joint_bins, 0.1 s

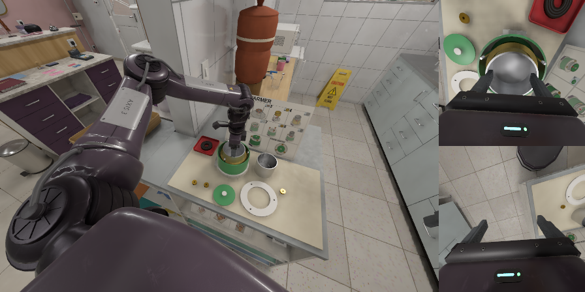R joints 148 54 -141 103 -84 29 126, 458 -353 336, 0 0 -100, 0 100 0, 110. L joints 104 36 -123 82 -67 14 70, 553 244 143, 0 0 -100, 92 40 0, 81. Torso joints 841. Base. Head 34 48. Camera 122 43 690, 55 37 -74, 55 -83 0

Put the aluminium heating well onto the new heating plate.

128 128 128 128 128 128 128 255 125 127 128 127 130 127 128 196 128 128 128 128 128 128
